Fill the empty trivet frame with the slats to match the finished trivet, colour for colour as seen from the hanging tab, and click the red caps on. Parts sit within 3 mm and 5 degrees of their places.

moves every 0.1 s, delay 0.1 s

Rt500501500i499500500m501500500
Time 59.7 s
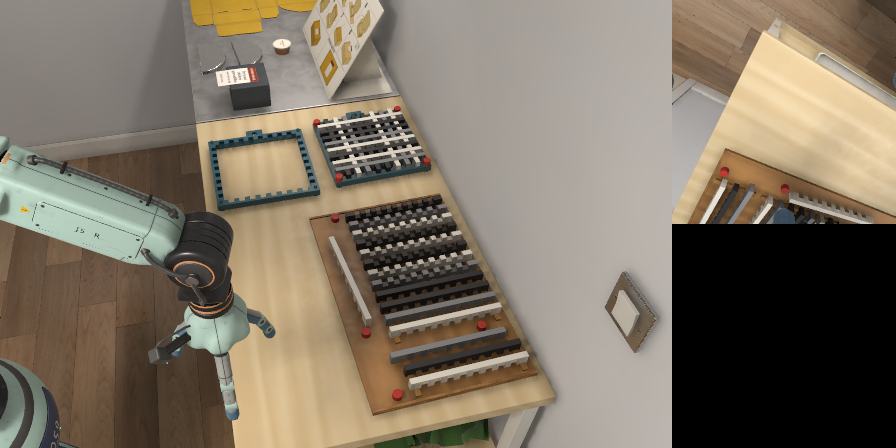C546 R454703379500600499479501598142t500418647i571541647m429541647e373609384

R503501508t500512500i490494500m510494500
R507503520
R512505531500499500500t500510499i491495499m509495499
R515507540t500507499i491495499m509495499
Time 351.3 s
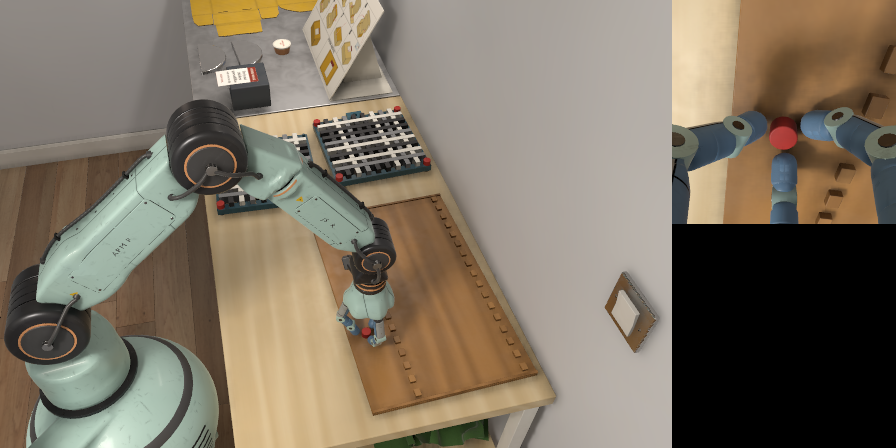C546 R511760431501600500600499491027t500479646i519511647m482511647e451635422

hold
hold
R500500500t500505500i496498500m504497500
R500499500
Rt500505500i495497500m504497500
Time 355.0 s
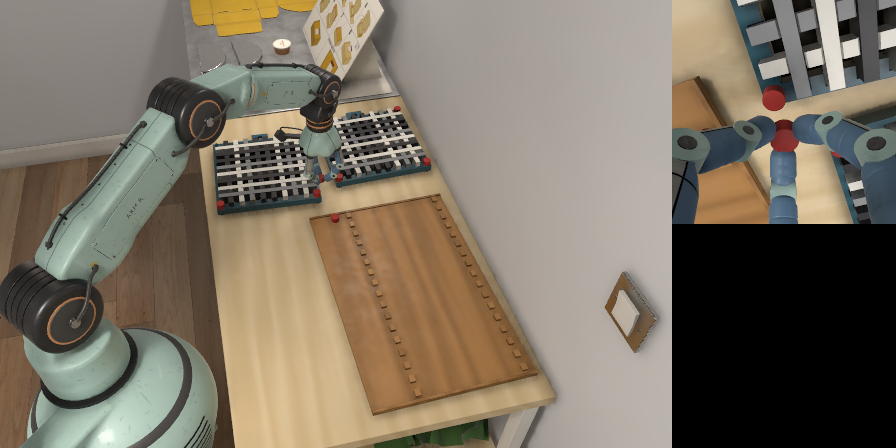C546 R488747535501600500559499581014t500485646i513507646m488506646e433656472

B529471500
B533468500
B534466501
B535465501
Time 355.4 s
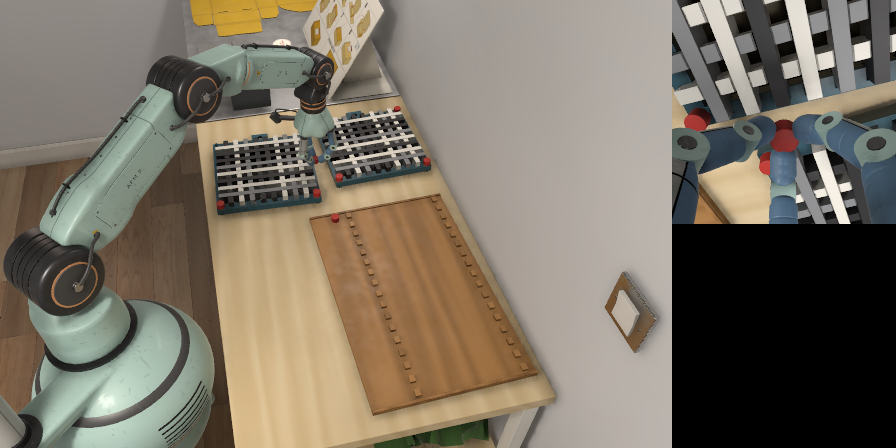C546 R484747553501600500559499581014t500485646i513507646m488506646e430656489

B534465500
B532467500
B530469500
B528472500
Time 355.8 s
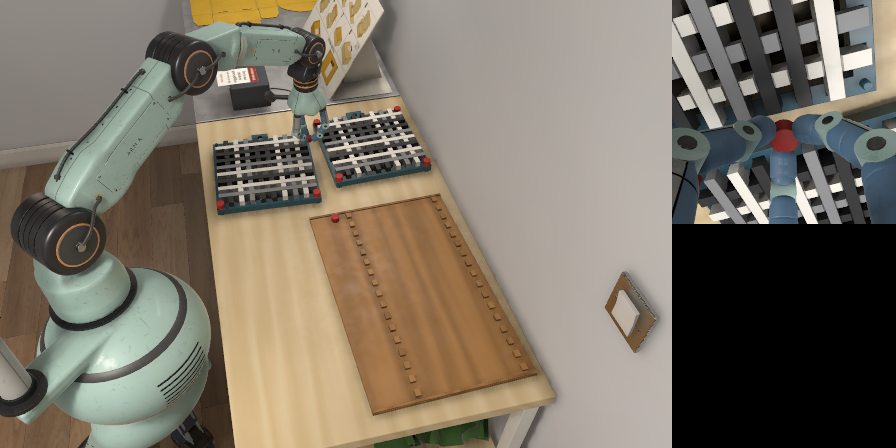C546 R480747574501600500559499581014t500485646i513507646m488506646e425656510

B523477500
B518482500
B512488500
B506494500
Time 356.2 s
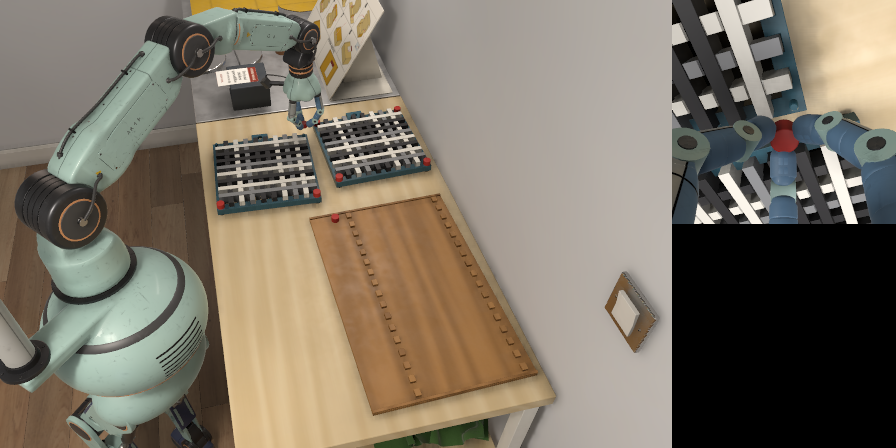C546 R477747587501600500559499581014t500485646i513507646m488506646e422656524

hold
hold
hold
hold
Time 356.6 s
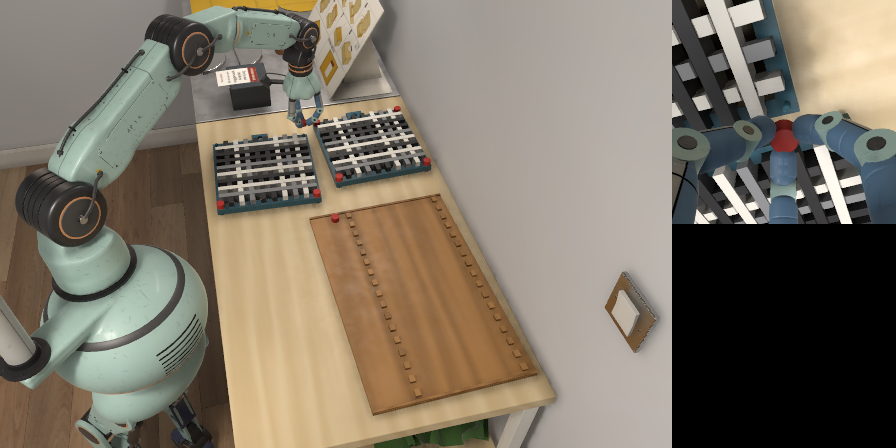C546 R477747588501600500559499581014t500485646i513507646m488506646e422656526

R500500501m514493492
hold
hold
R500506501
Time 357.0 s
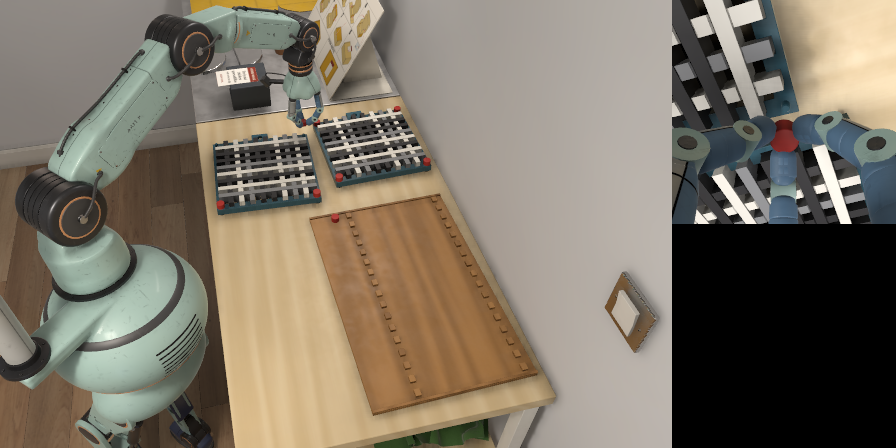C546 R477747588501600500559499581014t500485646i513507646m488507646e422656526

R499513502
R499516502
R500514501
R500509500
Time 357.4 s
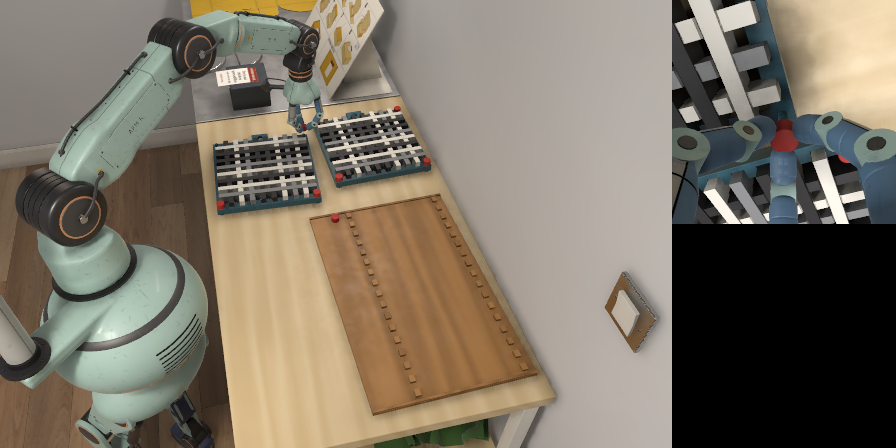C546 R477752589501600500559499581014t500485646i513507646m488507646e422659527

hold
hold
hold
R501501500
hold
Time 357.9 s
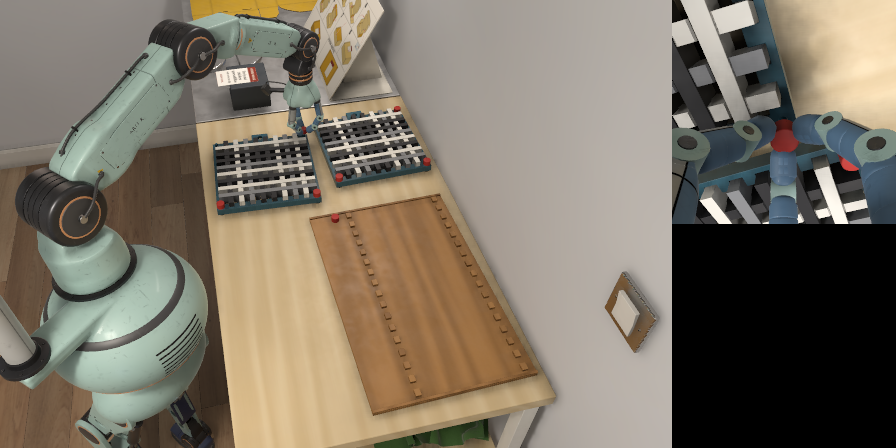C546 R477754589501600500559499581014t500485646i513507646m488507646e422660528

R500502500
R500503500
R500505500
R500505500
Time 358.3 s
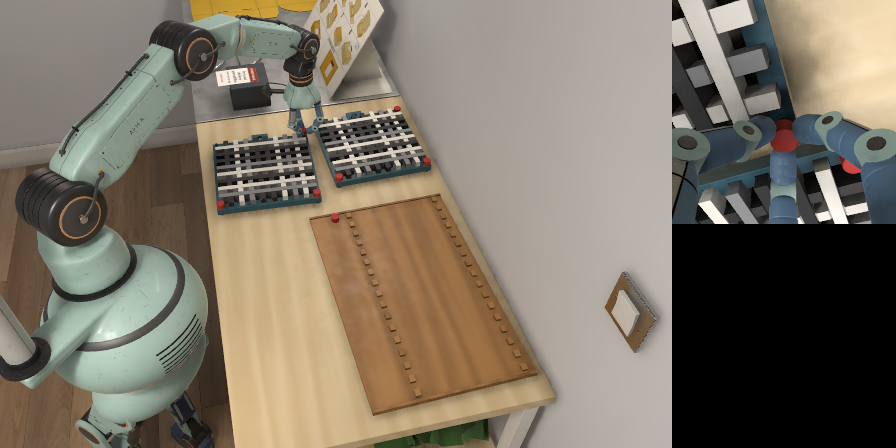C546 R477755589501600500559499581014t500485646i513507646m488507646e423660528

R500503500
hold
hold
Rt500510496i488492493m510494495
Rt500503499i496497498m504498499
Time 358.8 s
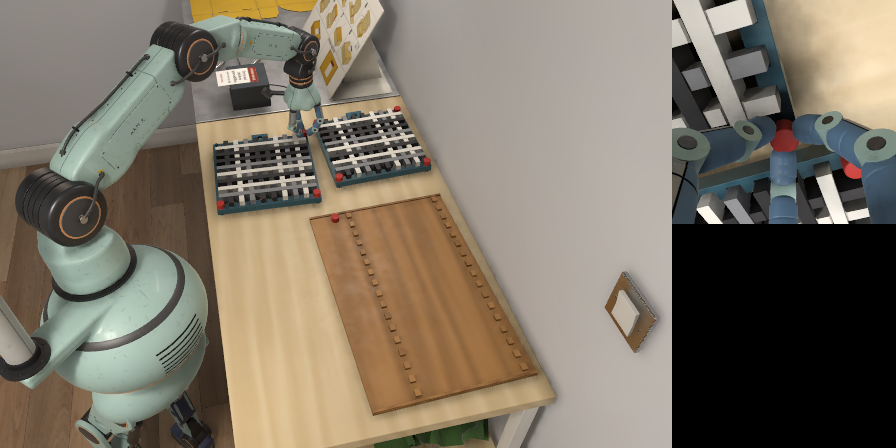C546 R477756589501600500559499581014t500485646i513507646m488507646e423661528

Rt500499500i501501500m499501500
Rt500497500i503502500m498502500
hold
hold
